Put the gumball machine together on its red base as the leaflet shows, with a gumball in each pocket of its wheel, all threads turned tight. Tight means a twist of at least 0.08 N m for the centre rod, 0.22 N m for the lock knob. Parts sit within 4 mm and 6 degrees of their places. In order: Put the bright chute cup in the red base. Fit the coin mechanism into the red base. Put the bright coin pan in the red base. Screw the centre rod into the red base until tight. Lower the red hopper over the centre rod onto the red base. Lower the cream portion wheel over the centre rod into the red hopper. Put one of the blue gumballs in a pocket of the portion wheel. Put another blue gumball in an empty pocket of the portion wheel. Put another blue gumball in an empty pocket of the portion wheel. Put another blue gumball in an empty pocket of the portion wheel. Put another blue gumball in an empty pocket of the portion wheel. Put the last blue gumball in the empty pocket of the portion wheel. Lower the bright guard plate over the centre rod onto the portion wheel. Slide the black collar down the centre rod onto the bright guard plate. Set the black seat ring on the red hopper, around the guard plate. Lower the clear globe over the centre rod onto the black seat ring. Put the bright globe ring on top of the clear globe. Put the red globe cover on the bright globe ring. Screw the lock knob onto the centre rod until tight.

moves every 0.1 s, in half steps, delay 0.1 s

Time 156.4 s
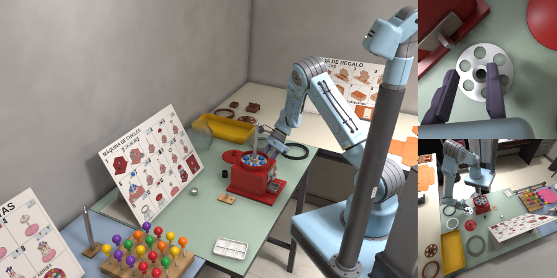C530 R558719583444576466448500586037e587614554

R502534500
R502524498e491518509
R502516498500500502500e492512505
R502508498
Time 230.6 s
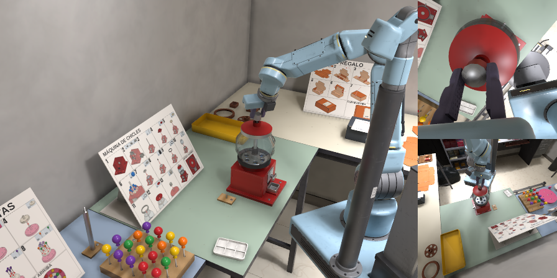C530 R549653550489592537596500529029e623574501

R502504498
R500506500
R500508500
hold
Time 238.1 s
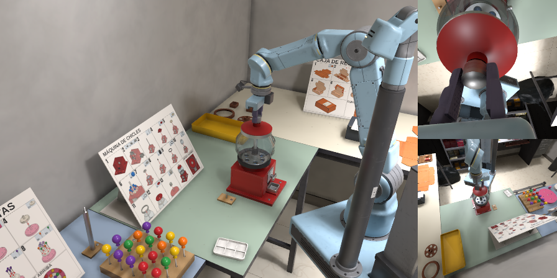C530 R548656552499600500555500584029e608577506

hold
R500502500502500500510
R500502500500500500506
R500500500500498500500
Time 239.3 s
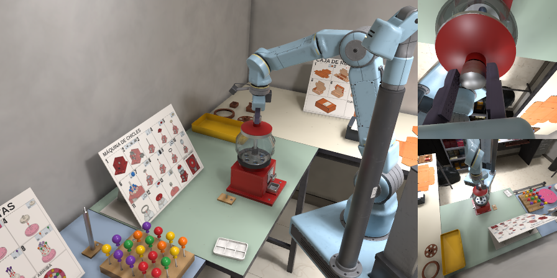C530 R546656553499600501500499600035e608578508

R488500495500396500500
R487500491500396500500
R491500489500398500500
R493502489500398500500
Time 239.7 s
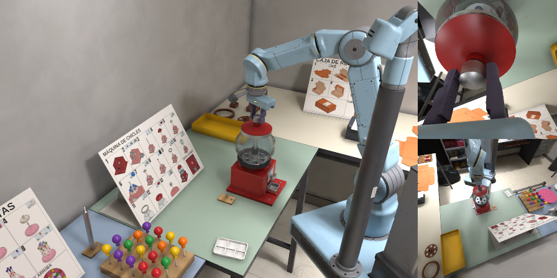C530 R543656551499600500428499570035e608578511

R495500486500396500500
R497500486500396498500
R501500486500396498500
R505500486500396500500
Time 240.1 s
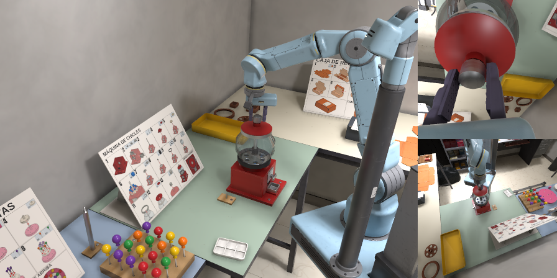C530 R542656549500600500400500499035e609579512

R507500485500396500500
R509500487500396500500
R509500491500396500500
R513500493500398500500
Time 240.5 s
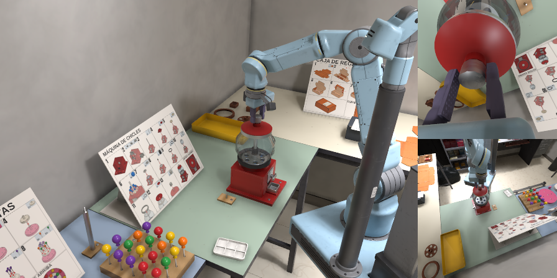C530 R543656546500600500432500427035e611578513

R514500495500400500500
R514500499500402500500e519500506
R514500501500400500500
R514500505500400500500
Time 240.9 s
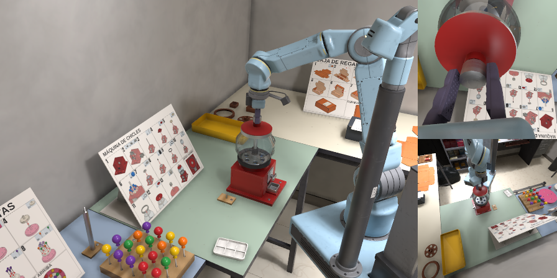C530 R546656545501600500502500400035e615578513

R512498505500400500500
R511500507500402500500
R509500509500402500500
R507500511500402500500
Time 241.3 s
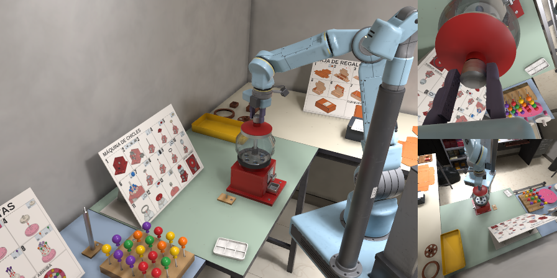C530 R548656546501600501571500429035e618578514

R503500514500400500500
R499500514500400500465
R497500508500436500500
R496500504
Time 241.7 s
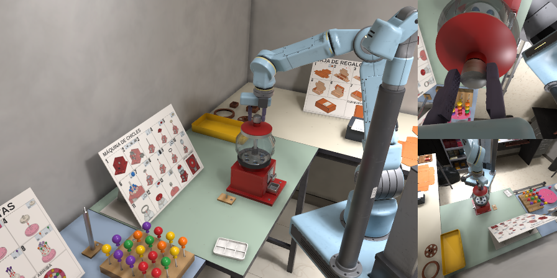C530 R549656548500600502600500497035e620579518

R498500502
R498500502500500500500
hold
R498500500500506500500
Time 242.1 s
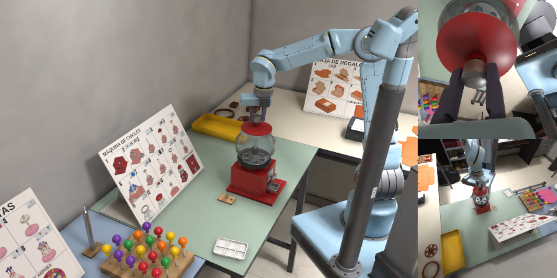C530 R549656549500600502600500508029e620579519

R498500496500542500500
R497500492500582500500
R495500490500602500500
R493500491500602502500
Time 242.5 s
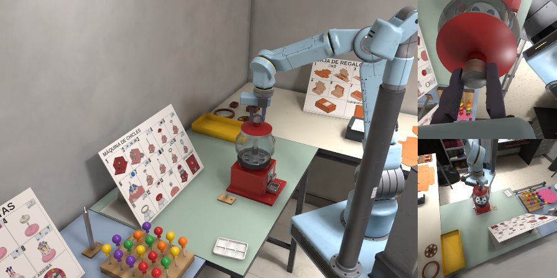C530 R549656548501600501597500478029e619578517

R491500491500602502500
R489500493500604500500
R488500495500602500500
R488500497500600502500e490500499
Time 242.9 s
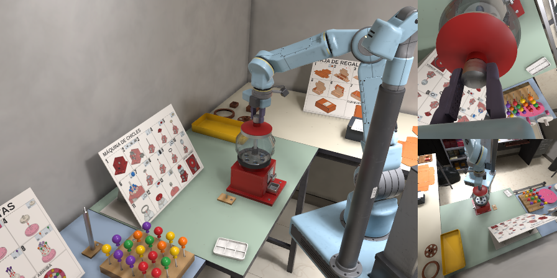C530 R548656546501600501554500416029e616578514

R488500499500600502500
R486500501500600500500
R486500503500600500500
R489500507500600500500
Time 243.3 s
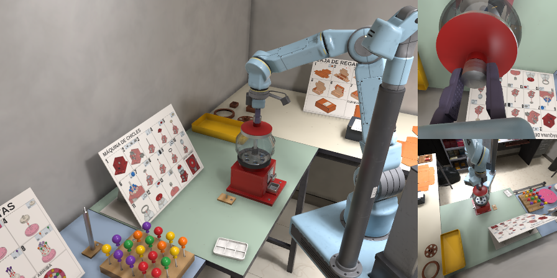C530 R545656545501600500481500402029e614578513

R489500509500600500500
R491500509500600500500
R493500511500602500500
R495500512500602500500
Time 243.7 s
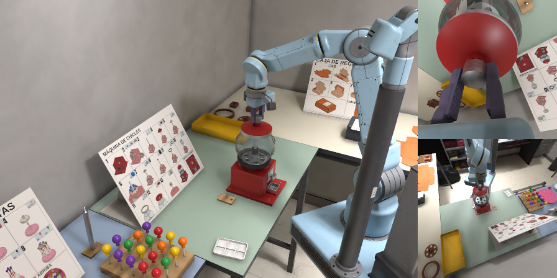C530 R543656547500600500418500443029e611578512

R497500512500604500500
R499500514500604500500
R501500514500604500500
R503500512500604500500
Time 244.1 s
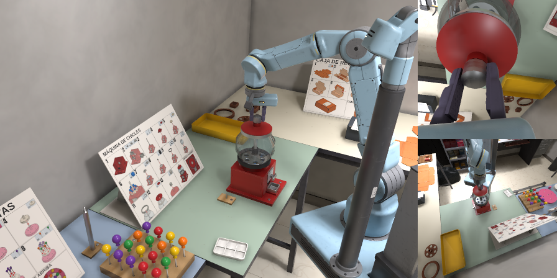C530 R542656549500600499402500518029e609578512

R507500511500604500500
R509500509500604500500
R509500507502604500500
R510500505500604500500e505498493
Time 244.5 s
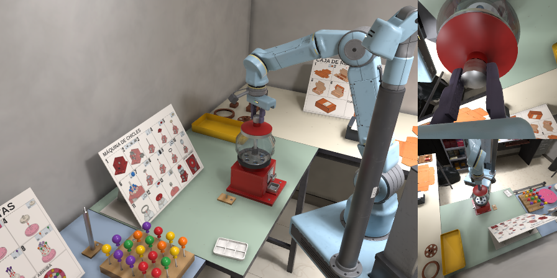C530 R544656552499600500444500583029e608578510

R510500503500604500500
R510500501500602500500
R510502499502602502500
R510502497502594500500
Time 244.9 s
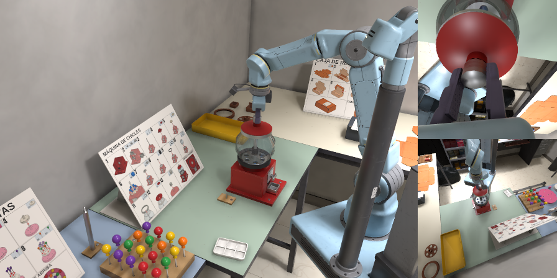C530 R547656552499600500520500598029e608578508

R504502498500556500500
R500502500500520500500
hold
hold
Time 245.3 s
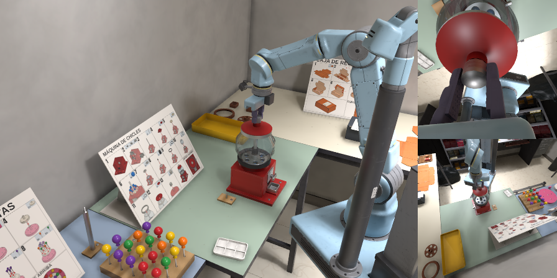C530 R548656551499600501561500579029e609577506

R498500502500498500510
R498500502500498500506
hold
R500502500500500500500
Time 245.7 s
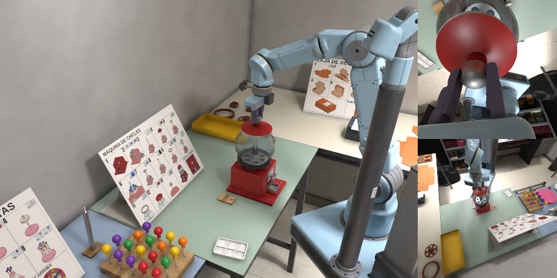C530 R548656552499600501561500579035e609577506

R500500500500494500500
R496500502500458500500
R491500507500420500500
R489500507500400500500
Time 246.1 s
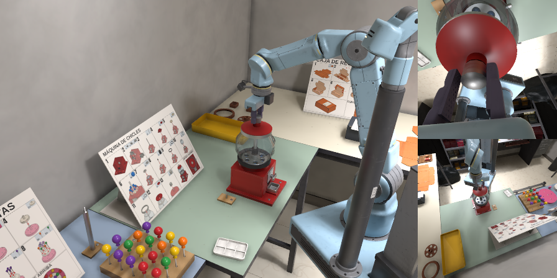C530 R547656552499600501550500587035e609577506

R486500503500396500500
R486500497500398500500
R486502495500394500500
R488500495500396500500
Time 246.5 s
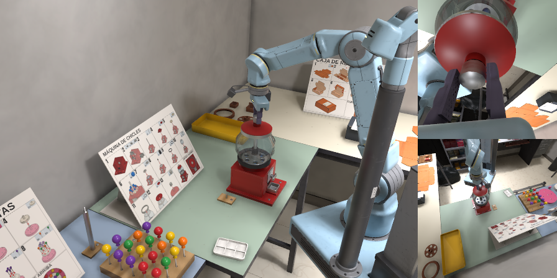C530 R545656553499600500475500597035e608578509

R489500491500396500500
R491500489500394500500
R493500487500396500500
R495500486502396500500
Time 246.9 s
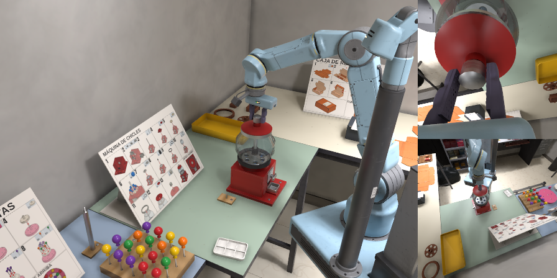C530 R542656551499600500413499549035e608579511

R499500486502396498500e511500509
R503500486500398498500
R505500488500396500500
R507500485500394500500
